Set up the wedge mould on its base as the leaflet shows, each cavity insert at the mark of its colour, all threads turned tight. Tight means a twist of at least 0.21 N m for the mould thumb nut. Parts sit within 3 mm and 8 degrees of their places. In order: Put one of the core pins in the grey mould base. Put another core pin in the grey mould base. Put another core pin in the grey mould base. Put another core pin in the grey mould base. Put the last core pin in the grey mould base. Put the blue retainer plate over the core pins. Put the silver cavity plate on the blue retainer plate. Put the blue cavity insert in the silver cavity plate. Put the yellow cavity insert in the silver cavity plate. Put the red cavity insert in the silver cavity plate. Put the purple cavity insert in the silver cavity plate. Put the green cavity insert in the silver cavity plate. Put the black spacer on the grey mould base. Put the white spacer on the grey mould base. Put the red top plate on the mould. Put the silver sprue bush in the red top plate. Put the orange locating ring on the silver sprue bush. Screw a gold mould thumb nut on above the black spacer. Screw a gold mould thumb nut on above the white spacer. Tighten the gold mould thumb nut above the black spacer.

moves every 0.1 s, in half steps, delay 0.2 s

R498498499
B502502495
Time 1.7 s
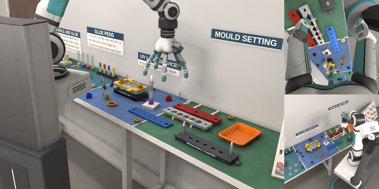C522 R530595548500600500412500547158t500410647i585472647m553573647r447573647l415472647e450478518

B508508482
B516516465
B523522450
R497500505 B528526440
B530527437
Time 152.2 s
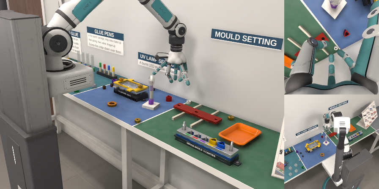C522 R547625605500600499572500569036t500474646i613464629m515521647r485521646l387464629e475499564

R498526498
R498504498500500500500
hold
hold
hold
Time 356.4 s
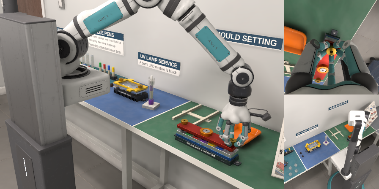C522 R587639480501600500403501475028t500478647i520494647m513517647r486518647l479493648e510512497

R498498500500400500500t500497499i503499499r499502500l497500499
R498496500500398500500i502499499r500501500
R498496500500398500500t500499500
R498498500500398500500
R498498500500396500500
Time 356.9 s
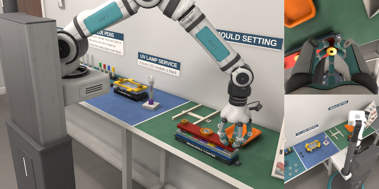C522 R587639480500600500463500407034t500475646i523492646m515520646r485520647l476493647e510512497

R498498500500396500500
R498498500500396500500
R498498500500394500500l501500500
R498498502500394500500
R498498502500394500500
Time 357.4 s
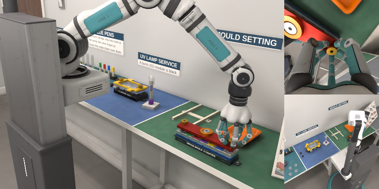C522 R587639480500600500557500418034t500475647i523492646m515520647r486520647l476493647e510512497

R496498499500394500500
R496498499500394500500
R498496500500394500500
R498496500500394500500
R498498500500396500500
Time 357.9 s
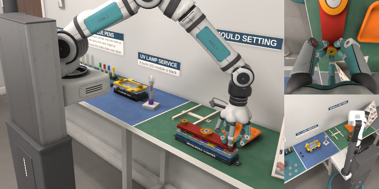C522 R587639480499600500600501505034t500475647i523492646m515520647r486520647l476493647e510512497

R498498502500396500500
R498498502500394500500
R496498499500396500500
R496498499500398498500
R498496500500398498500
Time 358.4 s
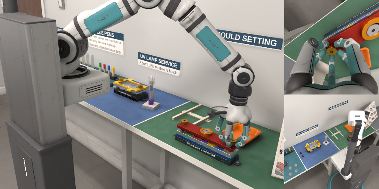C522 R587639480499600500549501587034t500475647i523492646m515520647r486520647l476493647e510512498

R498496500500400500500
R498498500500400500500
R498498502500400500500
R498498502498400500500
R498498500500398498500
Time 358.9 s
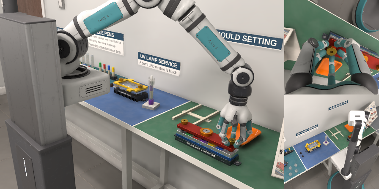C522 R587639480500600500456500590034t500475647i523492646m515520647r486520647l476493647e510512497

R496498499500414500500
R496496499500456500500
R498496502500488500500
hold
R498498500
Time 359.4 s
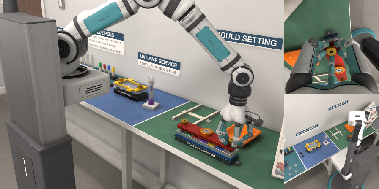C522 R587639480500600500409500542034t500475647i523492646m515520647r486520647l476493647e510512498

R498498500500504498500t500503500i498501500m498498500r501498500l503501500
R498498500500516498500t500506500i496501500m497496500r503496500l505502500
R496498499500524500500r503496500l505502500
R498498500500526500500t500506500i496502500m497496500r503496500l506502500
R498498500500540500500t500501499i496502500m500500499r500500499l501500499
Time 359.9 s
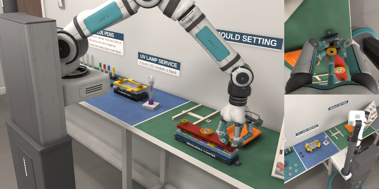C522 R587639480501600500413501549028t500478647i521493646m513518647r487518647l479494647e510512497

R496498499500568500500t500503498i498501499m498497498r502496498l505500498
R496500499500590500500t500506496i494502496m494493495r504492495l509502495
R498498502500600500500t500510496i490503494m492489494r507488494l514503493
R498498502500602500500t500510496i489504494m492489494r508488493l515503493
R496496499500600500500
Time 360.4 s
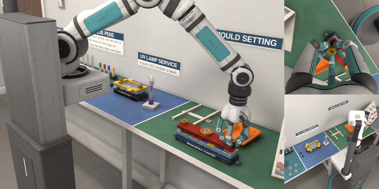C522 R587639480500600500448500585026t500480647i520493646m513517646r488518647l480495647e510512498

R496496499500600500500r507489494
R496498499500600500500
R496498499500602500500t500509495m491490494r506488494
R498496500500604500500
R498498500500604500500
